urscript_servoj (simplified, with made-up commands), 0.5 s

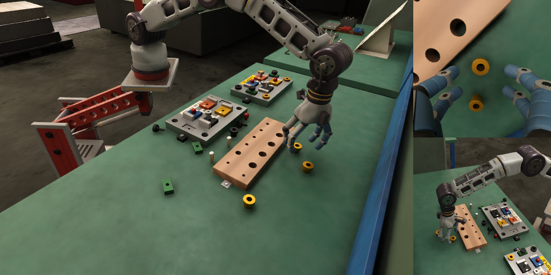R joints 42 60 55 0 66 -56, 834 -495 48, -1 1 -100, 97 24 -1, 66, tips 18 -41 146, 18 41 147, -18 40 146, -18 -40 146. Torso joints 415. Base. Camera 553 -1070 503, -1 79 -61, 100 3 2
servoj([0.7286, 1.0486, 0.9548, -0.0008, 1.1482, -0.9688])
rq_move(122)
set_thumb([0.018, -0.041, 0.146])
set_index([0.018, 0.041, 0.147])
set_middle([-0.018, 0.040, 0.146])
set_ring([-0.018, -0.040, 0.146])
set_torso([0.415])
set_base([0.000, 0.000, 0.0000])

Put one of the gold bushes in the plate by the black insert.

servoj([0.7319, 1.0690, 0.9654, -0.0010, 1.1165, -0.9719])
rq_move(197)
set_thumb([0.018, -0.021, 0.147])
set_index([0.018, 0.021, 0.147])
set_middle([-0.018, 0.020, 0.146])
set_ring([-0.018, -0.020, 0.146])
set_base([0.000, 0.000, -0.0002])
